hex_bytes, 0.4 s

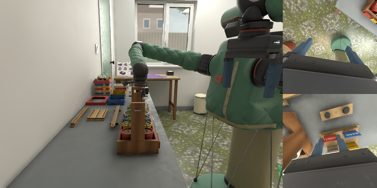R -5 294 907, 0 100 0, -5 0 100, 43. L 264 82 419, 0 100 0, -30 0 95, 110. Base. Camera 351, 0 23 97, 100 -1 0

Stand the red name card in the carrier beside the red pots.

7EE7E267B800800800B36800800800800800800000800800800
